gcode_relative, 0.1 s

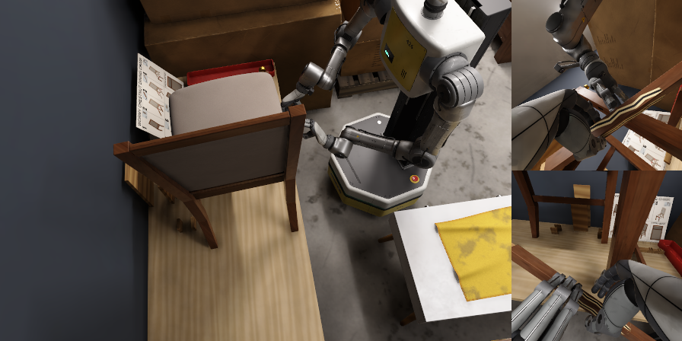R 478 -132 133, 6 49 -87, 91 -39 -15, 40, tips 14 22 134, 25 78 135, 7 78 135, -11 44 71. L 497 -80 142, 91 -39 -16, 5 49 -87, 21, tips 16 -35 133, 24 -72 135, 6 -73 135, -11 -73 131. Base. Camera 825 748 1598, -6 -44 -90, -93 34 -10

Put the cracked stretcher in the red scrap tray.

T1 G91 G1 X0.1 Y1.8 Z-2.5 A0.0 B0.0 C0.0 S33.8
T1 M100 (thumb) 0.2 1.0 0.0
T1 M100 (index) 0.0 -1.2 0.0
T1 M100 (middle) 0.0 -1.7 0.0
T2 G91 G1 X0.0 Y0.0 Z0.0 A0.0 B0.0 C0.0 S6.6
